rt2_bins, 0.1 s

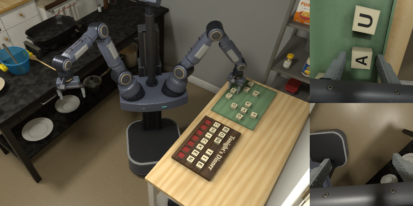R 311 -464 299, 0 0 -100, 0 -100 0, 110. L 118 551 30, 0 0 -100, -69 -72 0, 54. Base. Camera 1422 -132 1338, -69 7 -72, 12 99 -2

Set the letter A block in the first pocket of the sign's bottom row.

0 128 128 128 128 128 128 0 128 128 128 128 128 128 200 128 128 128
